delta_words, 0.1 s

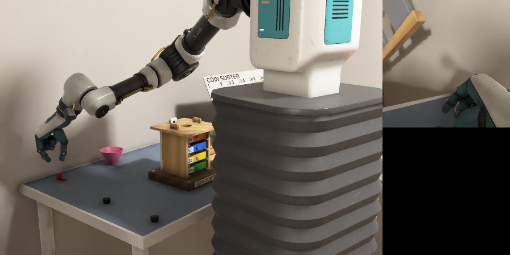R -393 408 1285, 6 97 23, -100 7 -6, 11, tips 15 28 124, 15 65 126, 6 43 74, -10 40 66, -22 39 60. Base. Camera 516, 0 24 97, 100 1 0

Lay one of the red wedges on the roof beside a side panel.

R left 6 down 14 away 28 tipaway 2 cw 10 tipleft 1t500499500i500500500m499500500r500500499l501500500 B500500500
